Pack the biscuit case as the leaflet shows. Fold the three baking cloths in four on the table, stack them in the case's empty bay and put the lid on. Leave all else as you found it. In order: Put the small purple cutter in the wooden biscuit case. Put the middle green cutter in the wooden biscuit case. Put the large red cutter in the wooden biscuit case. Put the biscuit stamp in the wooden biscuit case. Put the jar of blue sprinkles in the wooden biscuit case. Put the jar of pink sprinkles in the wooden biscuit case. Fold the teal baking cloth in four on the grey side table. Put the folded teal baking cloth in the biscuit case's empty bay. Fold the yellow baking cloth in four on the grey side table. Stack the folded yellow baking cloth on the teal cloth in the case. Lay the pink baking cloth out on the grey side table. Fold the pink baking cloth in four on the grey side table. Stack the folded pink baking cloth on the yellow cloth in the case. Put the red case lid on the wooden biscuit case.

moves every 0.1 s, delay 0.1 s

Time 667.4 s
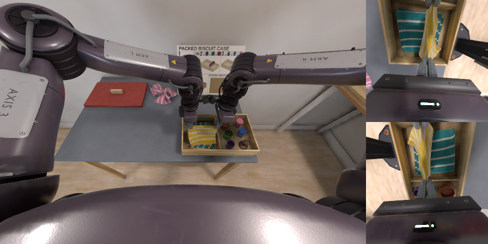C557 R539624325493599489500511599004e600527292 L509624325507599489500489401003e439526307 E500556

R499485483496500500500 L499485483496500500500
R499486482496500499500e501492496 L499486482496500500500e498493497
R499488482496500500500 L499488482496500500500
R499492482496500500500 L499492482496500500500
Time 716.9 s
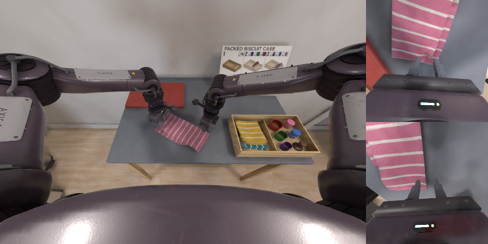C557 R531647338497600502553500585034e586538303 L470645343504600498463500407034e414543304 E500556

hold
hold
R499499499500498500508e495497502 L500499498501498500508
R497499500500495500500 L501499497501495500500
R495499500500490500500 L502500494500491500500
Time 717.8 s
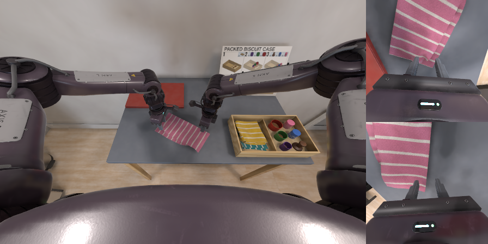C557 R528647339496600501535500594042e583536304 L471645341504600500480500402042e413545304 E500556

R493498502500483500500 L503500492500486499500e500501500
R492498502500484500500e491500504 L503500492500486500500e499504500
R492498502500484501500e494506503 L504499492500486500500e500505501
R493500501500484501500 L505500491500486499500e500506500
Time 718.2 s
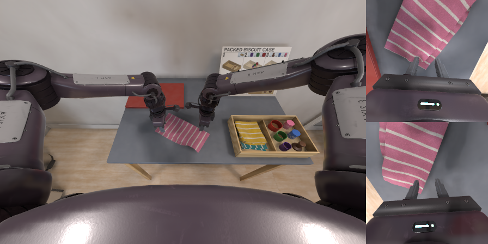C557 R525647341496600500510500600042e580536306 L473646338505600501502501400042e411546303 E500556

R493498502501484500500e491500503 L506499492500486499500
R492499502501483500500e488502503 L505501491500486500500e502505500
R491500502500483500500 L505501491500486500500e503504501
R491497504500484501500e490502503 L508498493500485499500e503502503
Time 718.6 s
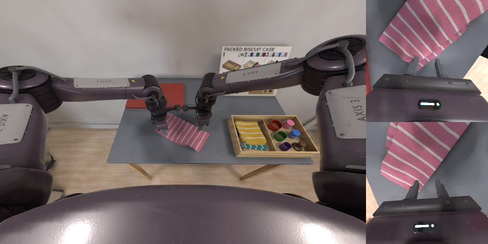C557 R521647342495600499484500599042e577536307 L475646334505600501523500403042e410548303 E500556

R491499503500484501500e491508504 L509500491500485500500
R491500503500484500500 L510501491500485500500
R491501503500484500500 L511501491500485499500
R490500503500484500500 L511501492500485499500
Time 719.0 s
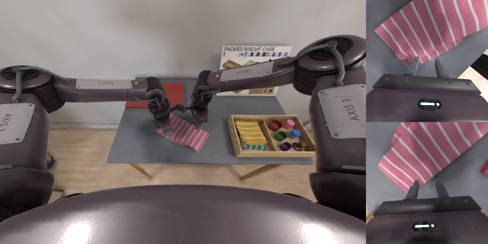C557 R517647344495600498460500592042e572537308 L479646331505600503545500411042e412550304 E500556

R490500503500484500500 L511501491500486500500
R490500504500483501500 L512501491501486500500
R490500504500483501500 L513501492501485500500
R490500504500484500500e486508503 L512502492500485500500
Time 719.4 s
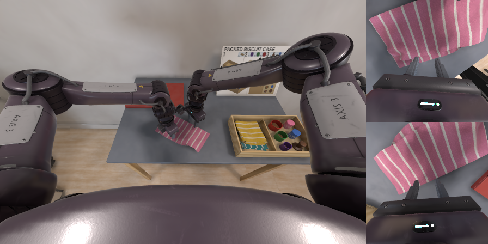C557 R513647345495600496438500579042e566537309 L484647328505600504564500423042e414552305 E500556

R490501503500484500500 L511501492500485500500
R491502503500484500500 L511502492500485500500
R492502503500485500500e486507502 L510504492500486499500
R494505501500491501500e493512502 L506506495500492499500
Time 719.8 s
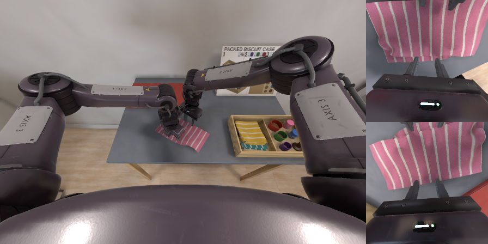C557 R508648348496600495421500561042e560538310 L489648324504600505580500440042e418555306 E500556

R498509500500497500500e497513502 L503508498
R500508499e496510501 L501508498
R500504499e497505501 L500504499
R500501499e499502501 L500501499
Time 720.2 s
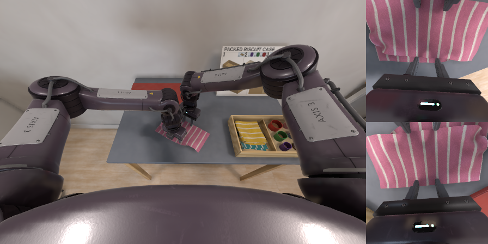C557 R506651348497600494416500554042e558542310 L491651323504600505584499446042e420558306 E500556

hold
hold
hold
hold
hold
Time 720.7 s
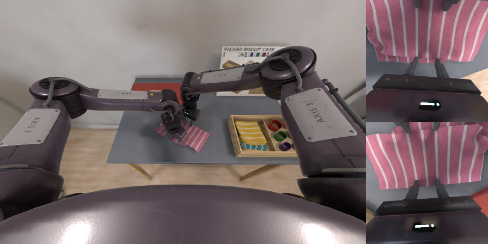C557 R506652348497600494416500554042e558543310 L491652323504600505584499446042e420558306 E500556

R501499499
hold
R501499499
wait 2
R500501499 L500501499
R500502498 L501503499
R500504498 L501504500501500500500
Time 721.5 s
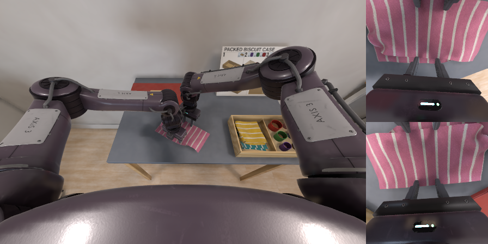C557 R507652348497600494416501554042e558543310 L491653323504600506584499446042e420558306 E500556

R500506498500500501500 L501505500
R500506498 L501506500
R500505498 L501506500
R499504498 L501504500
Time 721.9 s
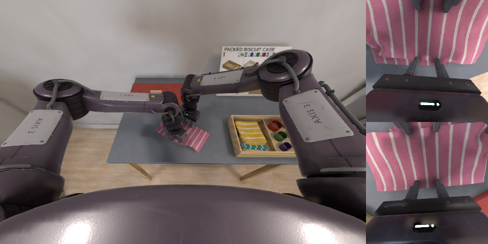C557 R507655348496600494416500554042e558545311 L491655324504600506584500446042e421560306 E500556

R500503498 L500502500
L500502499
hold
hold
R500501498499500500494 L500502499500500500494
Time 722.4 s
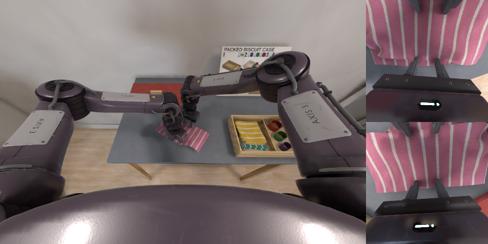C557 R506656348496600494416500554042e558546311 L491656324504600507584500446042e421561307 E500556

hold
hold
hold
R501501499500500500494 L500502499500500500495
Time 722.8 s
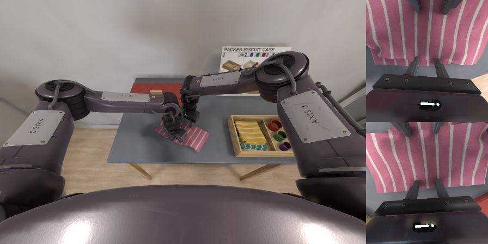C557 R506656348496600494416500554038e558546311 L491656324504600507584500446037e421560307 E500556

hold
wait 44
R501501499500500500494 L500502499500500500494
hold
hold
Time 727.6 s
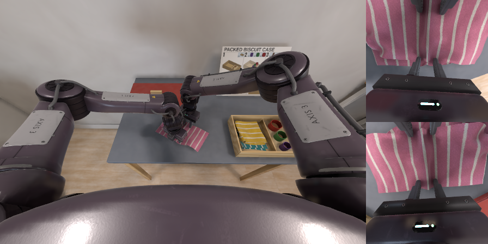C557 R506656348496600494416500554033e558546311 L491656324504600507584500446032e421560307 E500556

hold
R501500499500500500496
L499502499500500500496
R501501499500500500497
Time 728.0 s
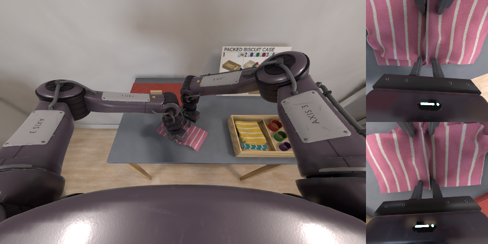C557 R506656348496600494416500554023e558546311 L491656324504600507584500446023e421560307 E500556

L499502499500499500497
hold
hold
R501500499500500500494 L500502499500500500494
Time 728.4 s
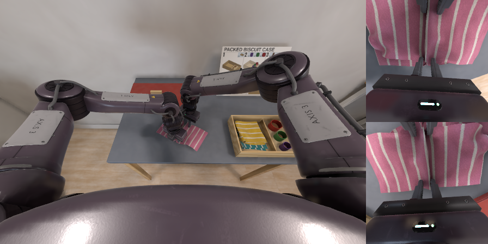C557 R506656348496600494416500554020e558546311 L491656324505600507584500446020e421561307 E500556

hold
R500501499500500500497 L499501499500500500497
hold
hold
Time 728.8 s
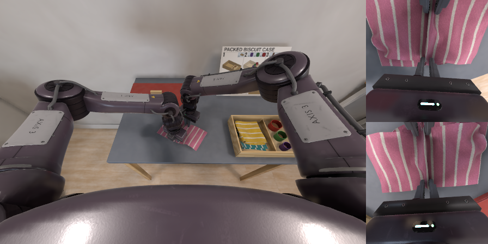C557 R506656348496600494416500554011e558546311 L491656324505600507584500446012e421561307 E500556

R501500499500500500497 L500502499500500501497
R501500499500500500497 L500502499500500501497
R501501499500500500497 L499501499500500500497
hold
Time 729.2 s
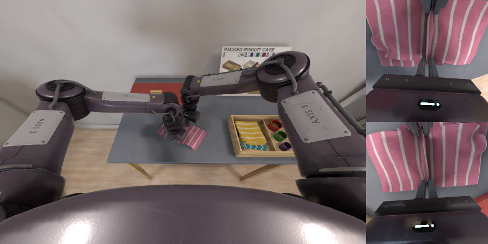C557 R506656348496600494416500554003e558546311 L491656324504600507584500446004e421561307 E500556

hold
hold
L499501498500500500497
R500500498
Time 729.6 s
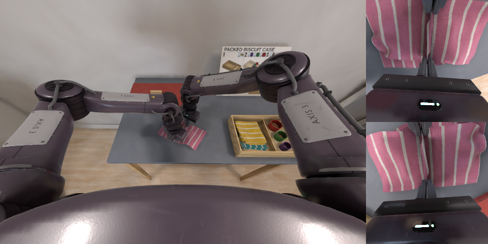C557 R506656348496600494416500554003e558546311 L491656324505600507584500446003e421561306 E500556

hold
L500501499500500501504
R501500499
hold
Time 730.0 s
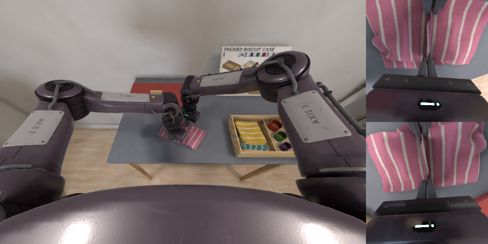C557 R506656348496600494416500554003e558546311 L491656324504600507584500446003e421561306 E500556

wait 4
R500498499 L499499498
R500494499 L499496498
R500489499 L500490499
R501485499 L500485499
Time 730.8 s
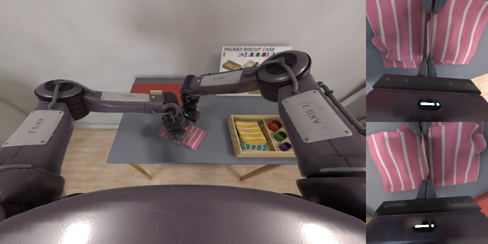C557 R506655348496600494416500554003e558545310 L491655324504600507584500446003e421560306 E500556

R501483499 L500483498e498490501
R500482499 L500482498e498488501
R500482499 L500482499e500489501
R500481500 L500481499e500485501
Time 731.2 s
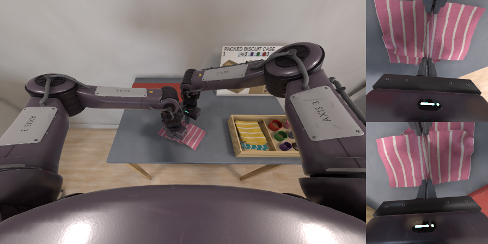C557 R506649348496600494416500554003e560541310 L491649324505600507584500446003e420556307 E500556

R501479499500501500500e499495499 L499479499499501500500e501478501
R501475499e501485497 L499475499e501472500
R501473498500501500500 L500474499500501500500e502471499
R502473498500502500500 L500473499500501500500e502472498
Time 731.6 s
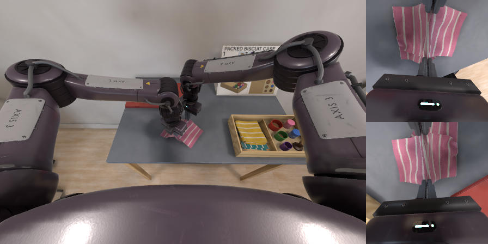C557 R506638348496600494416500554003e562535309 L491638324505600506584500445003e419546306 E500556

R503474496 L500474498500502501500e501473497
R504475495500502500500 L500475498500502501500e501480497
R505480493500506500500 L501480496500506500500e501487497
R507485490500511500500 L502485496500511500500e501486497
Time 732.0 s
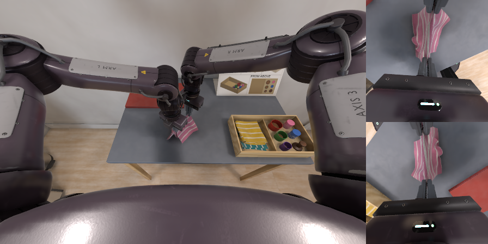C557 R507627347496600494418500557003e565528307 L491627324504600507582500443003e420535305 E500556

R509488487499513500500 L503489496500513500500e502481496
R511490485499514500500 L503491495500514500500e503486497
R512492484500514500500 L503491494500514500500e501492498
R512492483500514500500 L503492494500514500500e500493498
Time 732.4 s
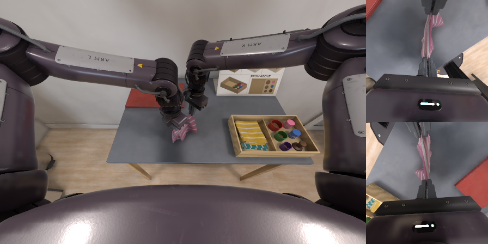C557 R511621342494600494430500571003e572526305 L492622322506600506570500429003e420528304 E500556

R512492483500514500500 L503493494500514500500
R512492484500514500500 L504494493500514500500
R512494483500514500500 L505494493500514500500
R511495482500514500500 L505495493500514500500
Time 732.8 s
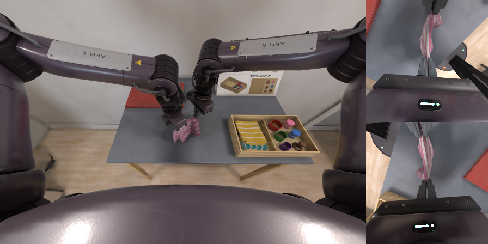C557 R516618335493600496447500584003e582525302 L493619320507600504554500416003e420525303 E500556

R511497481499514500500 L505497493500514500500
R511498480499514500500 L506498493500515500500
R511500479500514500500 L506499493500515500500
R511501479500514500500 L507499492500514500500
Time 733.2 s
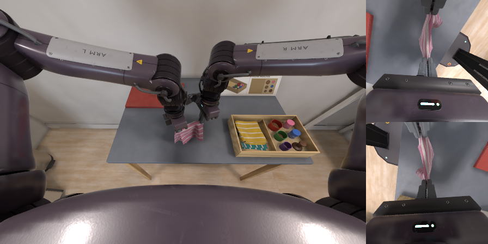C557 R521617327492600497466500594003e591526298 L496618318508600503534500406003e422524303 E500556

R511501478500514500500 L507500492500514500500
R510500479500514499500 L507500492500514500500
R509500481499513499500 L507500493500512500500e508496501
R508500484499511500500 L506500494500510500500e508497501
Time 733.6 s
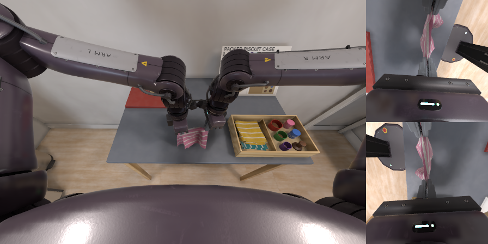C557 R526617318492600500487499599003e598528294 L499618315508600501513500401003e424523303 E500556

R506500488500507500500 L503500496500508500500e505497500
R503500492500504500500 L502500497500505500500e503499500
L500500498
hold
